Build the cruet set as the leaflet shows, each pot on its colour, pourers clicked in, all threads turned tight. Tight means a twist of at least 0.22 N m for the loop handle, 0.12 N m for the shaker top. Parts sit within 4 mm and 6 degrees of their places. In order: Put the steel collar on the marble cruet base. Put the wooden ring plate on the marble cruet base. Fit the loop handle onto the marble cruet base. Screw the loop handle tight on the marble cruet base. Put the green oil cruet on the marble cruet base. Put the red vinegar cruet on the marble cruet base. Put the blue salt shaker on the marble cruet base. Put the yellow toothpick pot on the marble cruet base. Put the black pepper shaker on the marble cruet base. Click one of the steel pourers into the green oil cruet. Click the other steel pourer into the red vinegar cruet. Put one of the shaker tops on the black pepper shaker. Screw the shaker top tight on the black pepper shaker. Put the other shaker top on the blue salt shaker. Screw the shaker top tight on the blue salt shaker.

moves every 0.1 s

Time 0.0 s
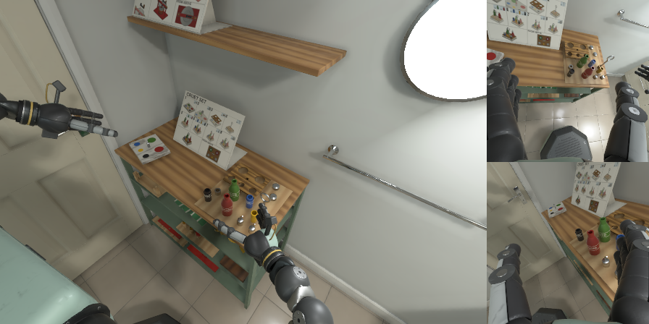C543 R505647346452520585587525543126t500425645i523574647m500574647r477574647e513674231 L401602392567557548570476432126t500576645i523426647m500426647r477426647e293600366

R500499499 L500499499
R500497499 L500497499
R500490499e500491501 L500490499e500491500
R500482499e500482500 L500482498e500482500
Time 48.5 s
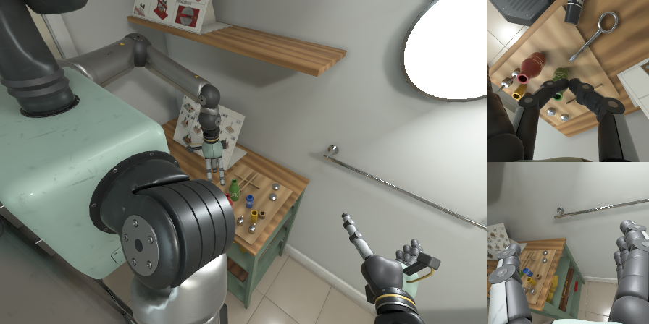C543 R582617317532521592589525463126t500425645i523574647m500574647r477574647e494633234 L477667417501600497480503598000t500510645i523401632m500494647r477400632e417564448

Lt500490495i500499500m500517491r500499499
L499500500500500500500t500482490i500505504m500528483r500504503
Lt500489494i500506505m500518490r500507506
Lt500497498i500506505m500507497r500506505
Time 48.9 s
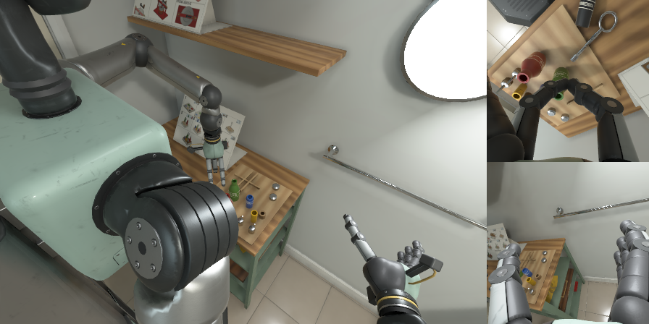C543 R583617316532521592589525463126t500425645i523574647m500574647r477574647e494633234 L477667416501600497480503598000t500507644i523402633m500496647r477402633e417564448

Lt500499499i500506505m500504498r500506505
L499499499t500499499i500507505
Li500505503r500501501
Li500501501m500504498r500499499
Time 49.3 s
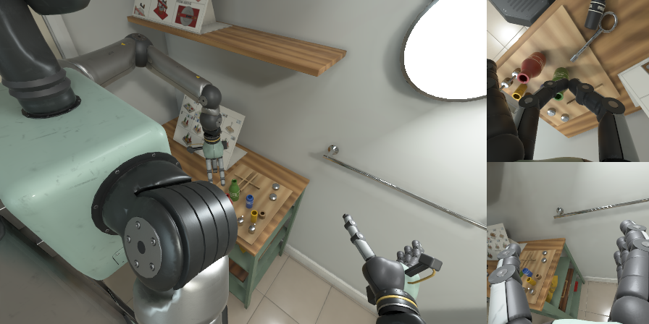C543 R583617316532521592589525463126t500425645i523574647m500574647r477574647e494633234 L477667416501600497480503598000t500509645i523409638m500495647r477407637e417564448

Li500501500
L498500501t500498499r500498498
L496505503t500502499i500499499m500499499r500496497
L494512505500502499500t500509500i500492494m500490500r500493494
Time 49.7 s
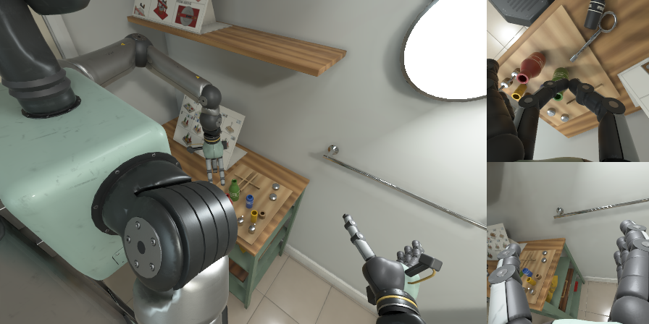C543 R583617316532521592589525463126t500425645i523574647m500574647r477574647e494633234 L477668417501600497481503598000t500510644i523410639m500495646r477408638e417565448

L489523510501510496500t500514500i500489492m500483500
L485532515501519492500t500513501i500490492m500484501r500496496
L483536517500526489500r500495496
L482538517499529487500m500496500r500495496
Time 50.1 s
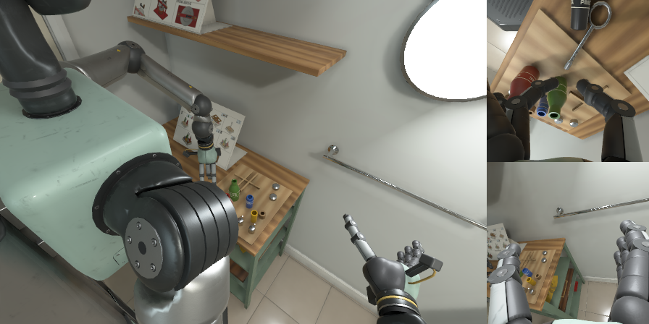C543 R583617317532521592589525463126t500425645i523574647m500574647r477574647e494633234 L472681422510599497506503600025t500522645i523399630m500479647r477405636e406572450

L482537517498529487500e457516504
L483536516498526488500r500496496e466514501
L489528513498517492500t500499500r500496496
L493519508499508496500m500501500
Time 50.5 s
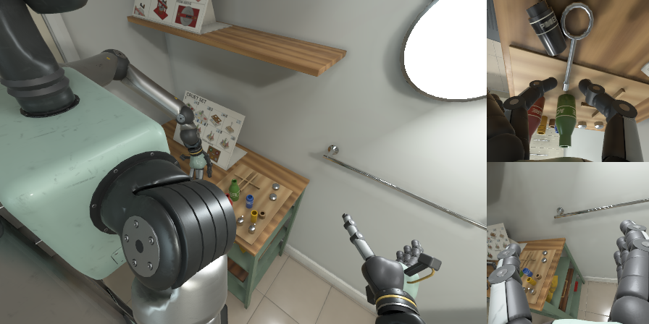C543 R582617317532521592589525463126t500425645i523574647m500574647r477574647e494633234 L465696428523597489541501591028t500524645i523398629m500478647r477402633e392578450

L496509503500503498500
L498502500
hold
hold
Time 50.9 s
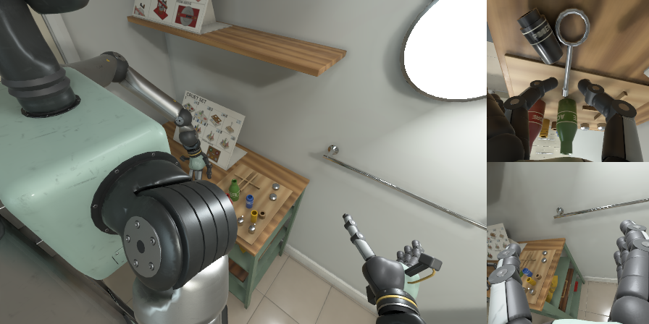C543 R583617317532521592589525463126t500425645i523574647m500574647r477574647e494633235 L464698429525596488543500590026t500523645i523398629m500479647r477402633e391579450

L502511497500501500500
L505521495500502500500
L506522495
L505517497
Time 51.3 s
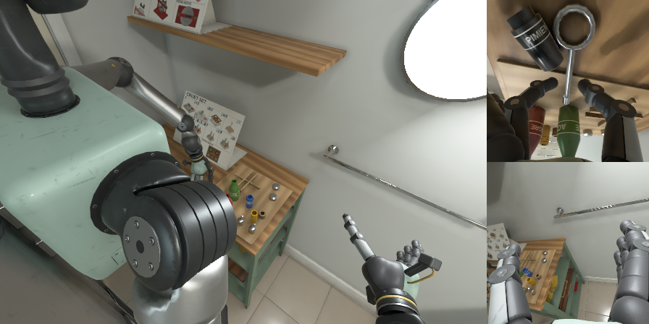C543 R583617317532521592589525463126t500425645i523574647m500574647r477574647e494633235 L466705428524596487545500589026t500523645i523398629m500479647r477402633e395584449

L501509498
hold
L499499500
hold
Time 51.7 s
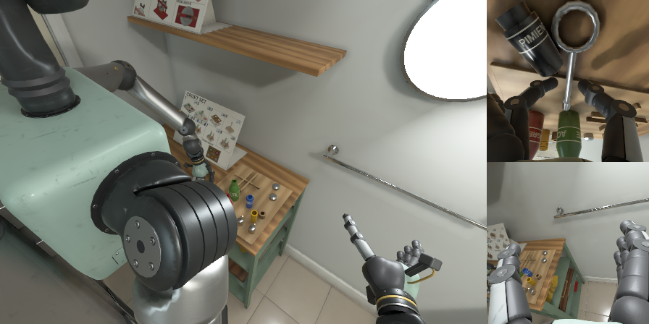C543 R582617317532521592589525463126t500425645i523574647m500574647r477574647e494633235 L467708427524596488545500589026t500523645i523398629m500479647r477402633e396586449

hold
hold
hold
L500499500
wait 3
L499501499
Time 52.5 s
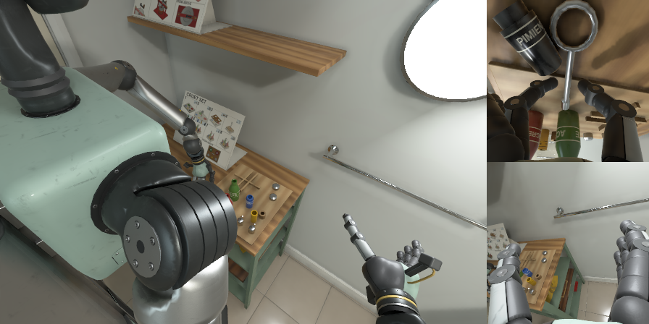C543 R583617317532521592589525463126t500425645i523574647m500574647r477574647e494633235 L467708428524596488545500589026t500523645i523398629m500479647r477402633e396586449

L499503499
L500505499
L500505498
L499504499500500499500
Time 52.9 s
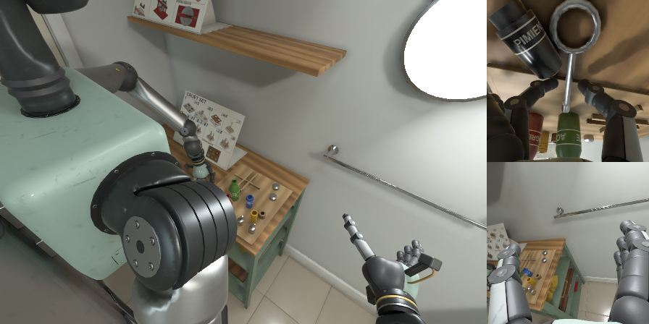C543 R582617317532521592589525463126t500425645i523574647m500574647r477574647e494633235 L467709427524596487545500589025t500523645i523398629m500480646r477402633e397587449

L499499500
hold
Lm500499501
hold
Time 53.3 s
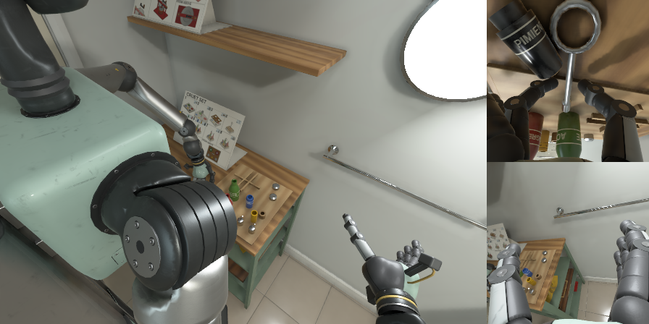C543 R583617317532521592589525463126t500425645i523574647m500574647r477574647e494633235 L467709427525596487545500589026t500523645i523398629m500479646r477402633e396587449

hold
hold
Lt500497500m500503500
Lt500495500m500505500
Lt500495500
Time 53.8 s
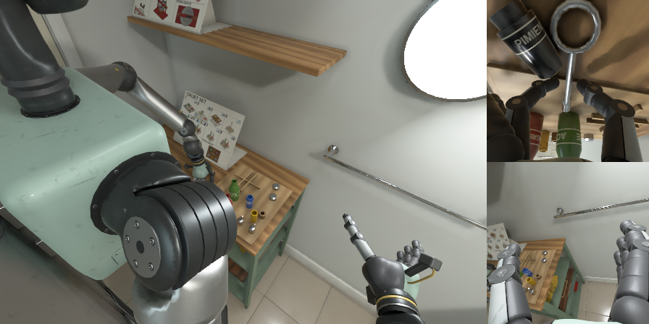C543 R583617317532521592589525463126t500425645i523574647m500574647r477574647e494633235 L467709427525596487545500589020t500520645i523398629m500482647r477402633e396587449

Lt500495500m500505500
Lt500495500m500505500
Lt500495500m500505500
Lt500495500m500505500
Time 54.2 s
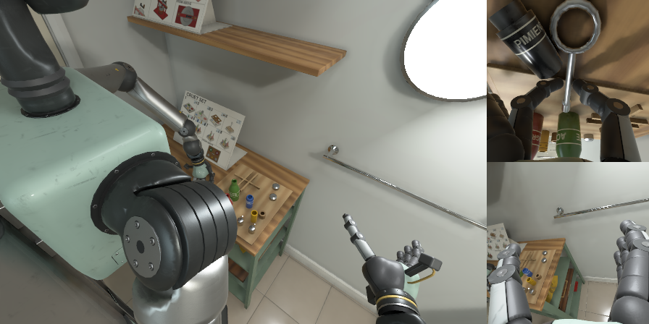C543 R583617317532521592589525463126t500425645i523574647m500574647r477574647e494633235 L467709427525596488545500589010t500515645i523398629m500487647r477402633e396587449

Lt500495500m500505500
Lt500495500m500505500
Lt500501500m500505500
Lt500494497i500501501m500508496r500497497
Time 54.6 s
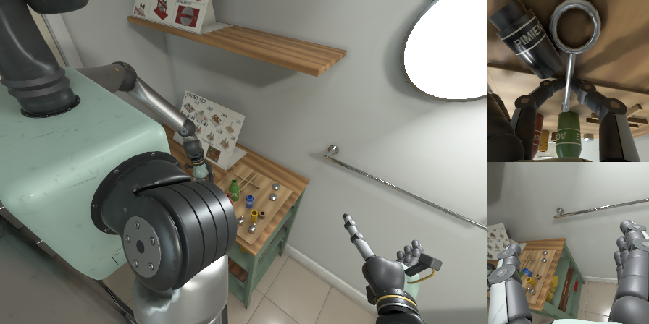C543 R583617317532521592589525463126t500425645i523574647m500574647r477574647e494633235 L467709427525596488545500589005t500513646i523398629m500491647r477402633e396587449

Li500503503m500508496r500498498
Lt500492497i500504503m500508496r500498499
Li500504504
Li500504503r500498498
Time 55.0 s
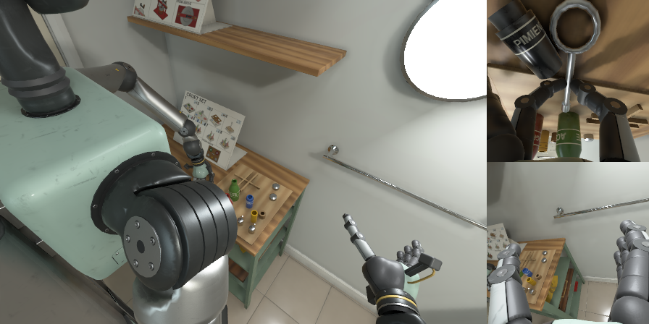C543 R583617317532521592589525463126t500425645i523574647m500574647r477574647e494633235 L467709427525596488545500589003t500512645i523401632m500491646r477401633e396587449

hold
Li500500499r500502502
hold
hold
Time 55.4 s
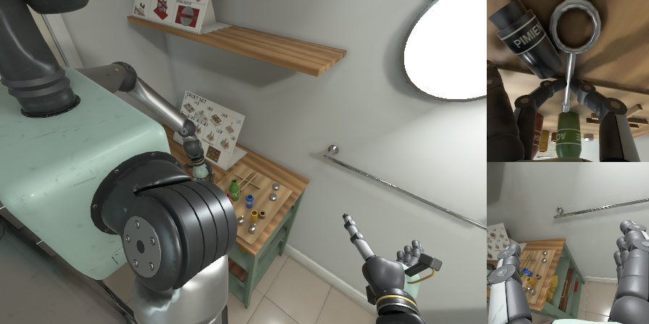C543 R583617317532521592589525463126t500425645i523574647m500574647r477574647e494633235 L467709427525596488545500589003t500512645i523406636m500491646r477402633e396587449

Li500495496r500500499
L498500500
hold
hold
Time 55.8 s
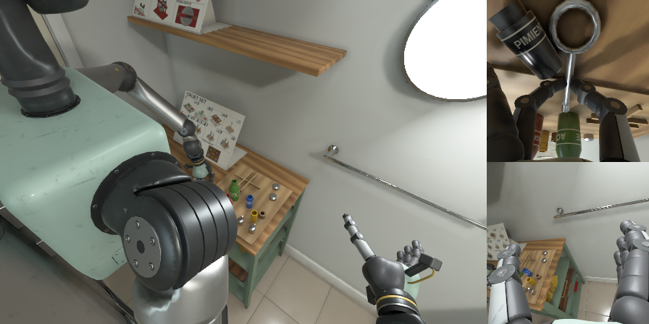C543 R583617317532521592589525463126t500425645i523574647m500574647r477574647e494633235 L467709427525596488545500589003t500512645i523404635m500491646r477405636e396587449

hold
L501500502
L502500505
L503499507
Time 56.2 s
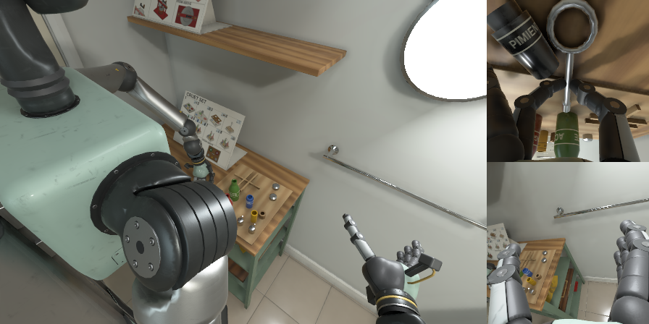C543 R582617316532521592589525463126t500425645i523574647m500574647r477574647e494633235 L468709429525596487545500589003t500511645i523403634m500491646r477406636e397587449

L503499507t500496499m500507498r500496497
L502500504t500499499i500499499m500502499r500499499
Lt500501500i500499500m500499500r500500501
Lr500501501
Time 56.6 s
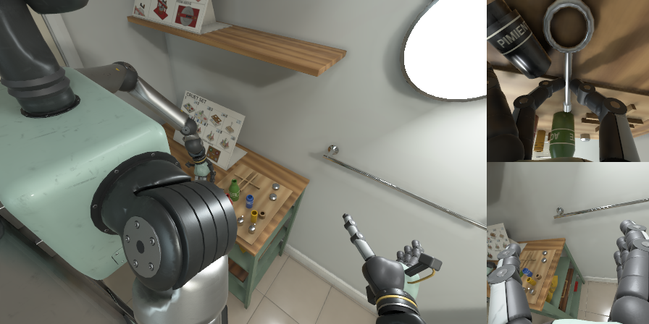C543 R583617317532521592589525463126t500425645i523574647m500574647r477574647e494633235 L469709430525596488545500589005t500511644i523404635m500489647r477405636e397587449

Lt500502500i500499499r500501501
Lt500502500i500500501m500499500
Lt500504500i500499500m500497500
Lt500506500i500498499m500494499r500497498
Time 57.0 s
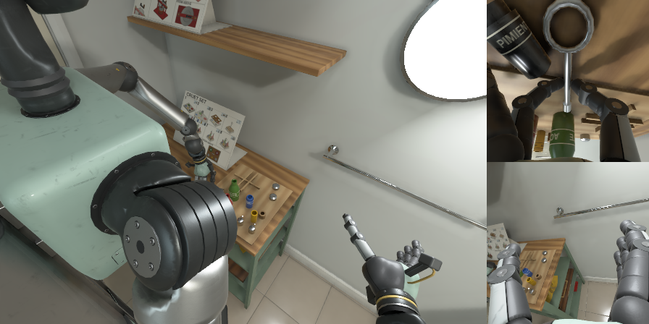C543 R583617317532521592589525463126t500425645i523574647m500574647r477574647e494633235 L469709430525596488545500589009t500514645i523403634m500487647r477406636e397587449

Lt500505500i500496497m500494499r500495496
Li500496496m500496500r500495496
Li500496497m500499500
L496499501i500497497r500496496
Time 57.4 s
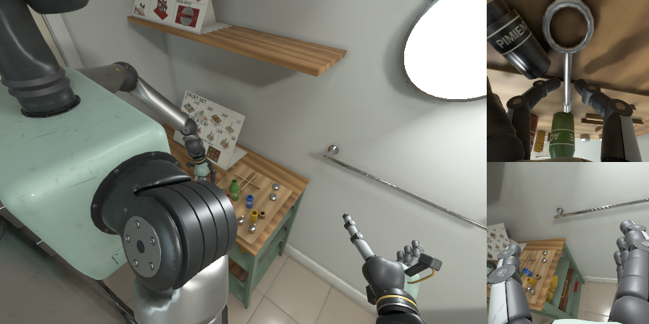C543 R583617317532521592589525463126t500425645i523574647m500574647r477574647e494633235 L469709430525596488545500589017t500518645i523399631m500483646r477401633e397587449

L494500503m500501500r500496497
L495500502
Lr500496496
Lr500498498
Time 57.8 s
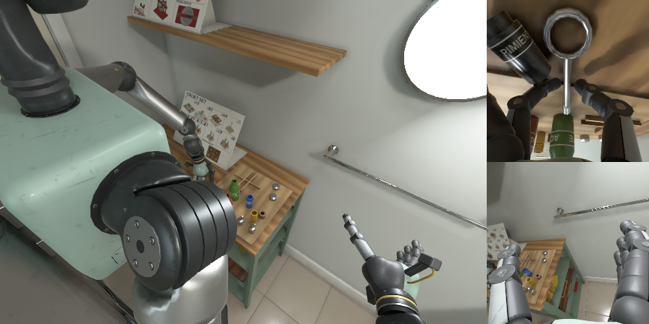C543 R582617317532521592589525463126t500425645i523574647m500574647r477574647e494633235 L467709431525596488545500589017t500518645i523398629m500484646r477398630e396587449

hold
hold
L499502500
L500504500
L500503499
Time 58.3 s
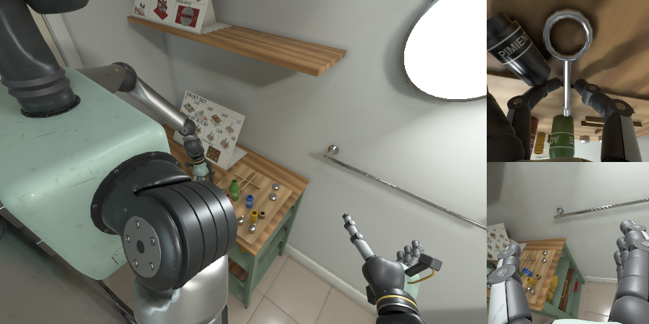C543 R583617317532521592589525463126t500425645i523574647m500574647r477574647e494633235 L467711431525596488545500589017t500518645i523398629m500484646r477397629e396588449

hold
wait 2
Lt500497500m500503500
Lt500496500m500504500
hold
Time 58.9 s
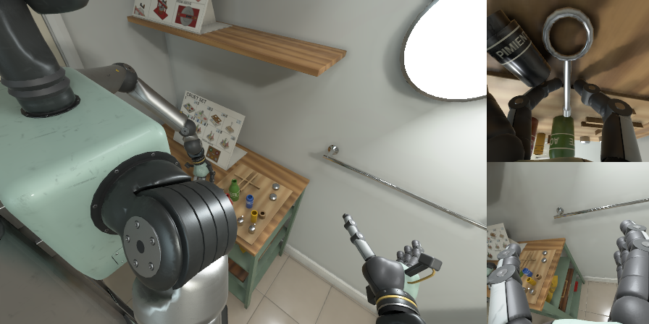C543 R583617317532521592589525463126t500425645i523574647m500574647r477574647e494633235 L467711431525596488545500589013t500516645i523398629m500485646r477397629e397588448

Lt500496500m500504500
Lt500496500m500504500
Lt500496500m500499500
Lt500499500m500502500
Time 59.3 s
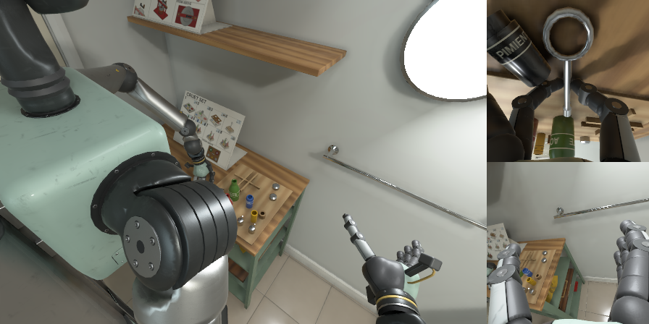C543 R583617317532521592589525463126t500425645i523574647m500574647r477574647e494633235 L467711431525596488545500589008t500513645i523398629m500488647r477397629e397588448

Lt500489495i500503503m500518491r500503503
Lt500480489i500506505m500534480r500506505
Lt500474484m500540472r500506505
Li500506505m500538475r500506505
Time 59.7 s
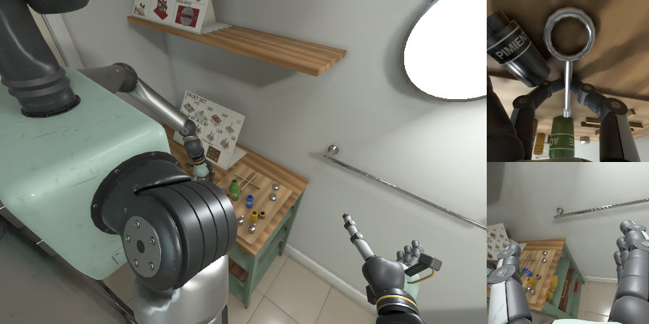C543 R583617317532521592589525463126t500425645i523574647m500574647r477574647e494633235 L467711431525596488545500589003t500511644i523402633m500490645r477402633e397588448

Li500506505r500506505
Lt500475486i500507505r500506505
Li500507505m500538474r500507505
hold
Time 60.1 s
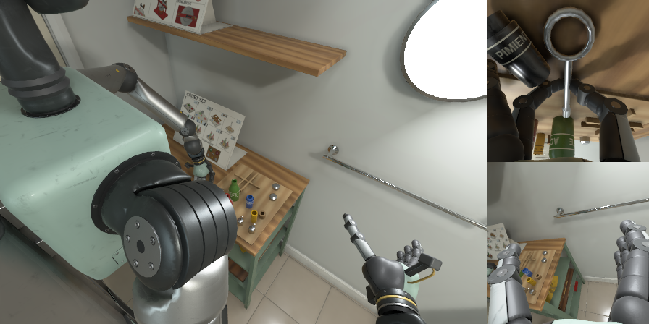C543 R583617317532521592589525463126t500425645i523574647m500574647r477574647e494633235 L467711431525596488545500589003t500510643i523410639m500490645r477408638e397588448

L499494500i500505503
L500487501r500502501
L499479503r500502501
L496475505i500503502r500503502
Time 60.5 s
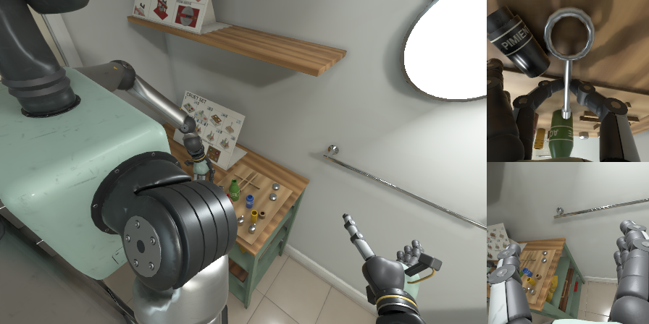C543 R583617317532521592589525463126t500425645i523574647m500574647r477574647e494633235 L468706432525596488545500589003t500511643i523414642m500490645r477412641e395585449

L487475512501495502500i500503502r500504502
L477478518503488505500
L473482521504479510500i500501500r500501501e492486502
L474486520503469515500i500499499r500502501e506487502
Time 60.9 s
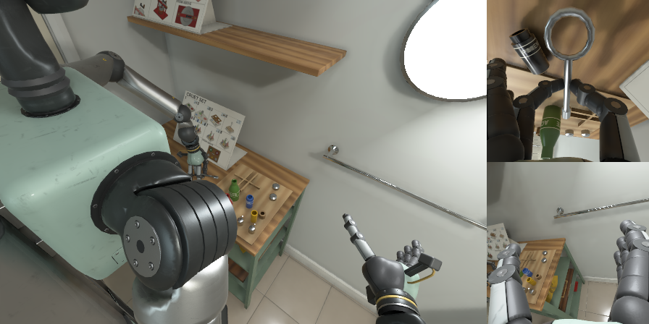C543 R582617317532521592589525463126t500425645i523574647m500574647r477574647e494633235 L459697438519598495529500596003t500511643i523417643m500490645r477416643e388578450

L477489519502464518500
L479491518501463519500i500502501r500499499
L481491517498462518500r500500499
L480492516496462517500r500501500
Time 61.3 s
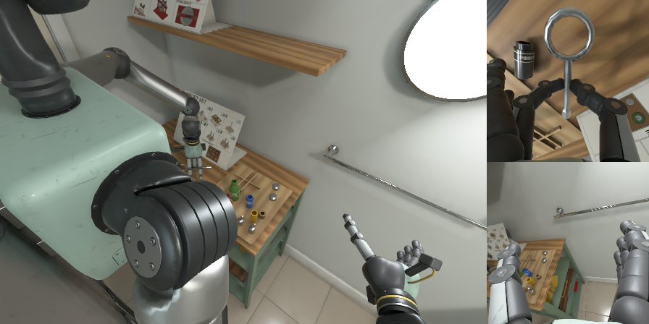C543 R583617317532521592589525463126t500425645i523574647m500574647r477574647e494633235 L449693446494600497475501597003t500511643i523417643m500490645r477416643e394576451

L480492516493461516500
L481493515491461515500i500502500r500505502e514504498
L481494515489462513500e511504498
L482494515488462511500e510503499
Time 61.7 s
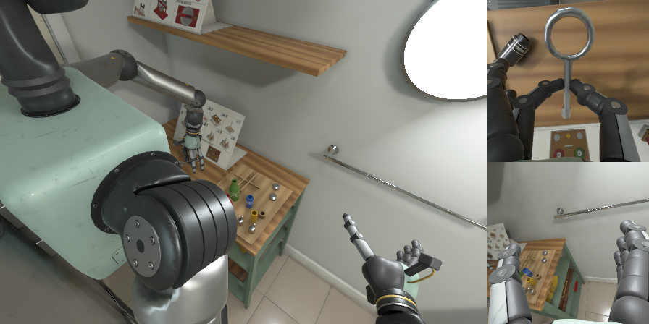C543 R582617317532521592589525463126t500425645i523574647m500574647r477574647e494633235 L440690452480595475425502566003t500511643i523420644m500490645r477421644e399578450

L482494515486462508500i500502501e505504499
L482493515486462506500e501505499
L481494515486462504500e496511499
L480495514485462502500e491518497
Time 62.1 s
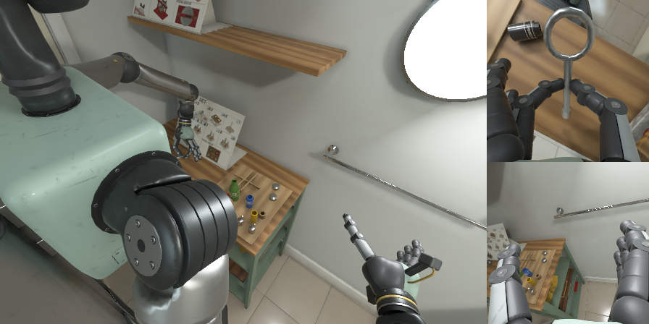C543 R583617317532521592589525463126t500425645i523574647m500574647r477574647e494633235 L433688458495585447401502514003t500511643i523422645m500490645r477422645e398580450

L479495513485462499500e483520497
L480494512486461497500e473518497
L480495511487461495500e461517496
L479496510487461494500e448516492
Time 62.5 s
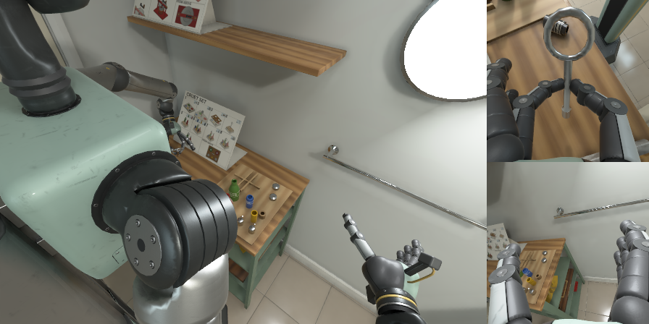C543 R583617317532521592589525463126t500425645i523574647m500574647r477574647e494633235 L425685464533571438410503456003t500511643i523422645m500490645r477422645e386588448

L481497508490467493500e442513488
L485496506493472493500e441511484
L488496505495475494500
L489496505496478494500
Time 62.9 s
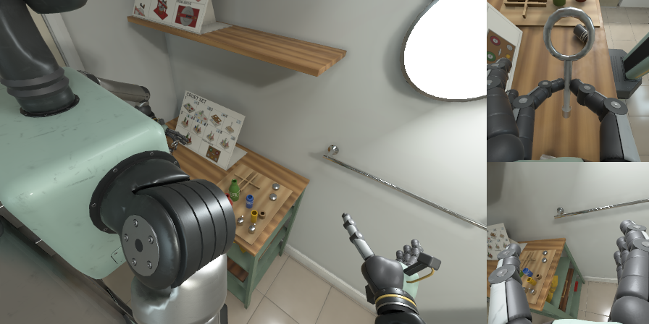C543 R582617317532521592590525463126t500425645i523574647m500574647r477574647e494633234 L418684467564560453439503421003t500511643i523422645m500490645r477422645e361593440

L491497504498482495500
L493497503499484495500
L494497503499485496500
L494497503499485496500
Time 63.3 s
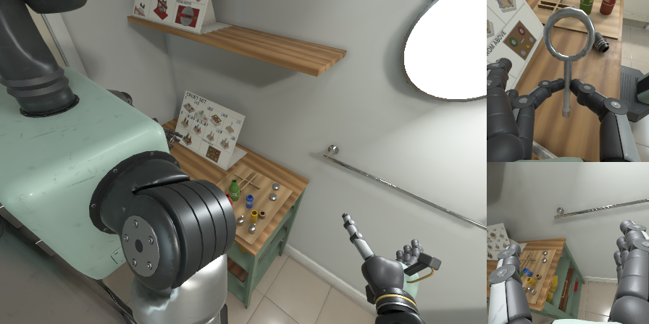C543 R582617317532521592590525463126t500425645i523574647m500574647r477574647e494633235 L415683469578554469461503408003t500511643i523422645m500490645r477422645e345594430

L494498502499485495500
L493498502499485495500
L493497502500486496500
L493497503500486496500
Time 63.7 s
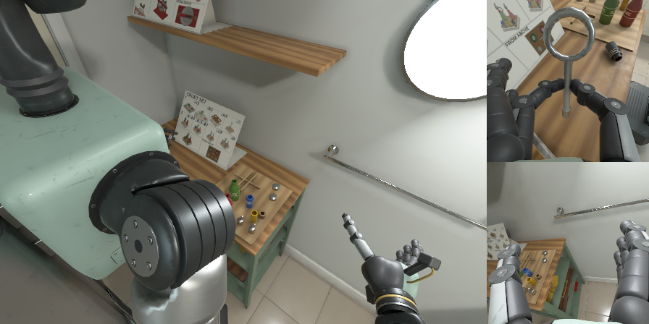C543 R582617317532521592590525463126t500425645i523574647m500574647r477574647e494633235 L412682471586549486482504402003t500511643i523422645m500490645r477422645e334594421

L494498502500485496500
L494498502500485496500e482501480
L492497503500484495500
L491497503501479494500
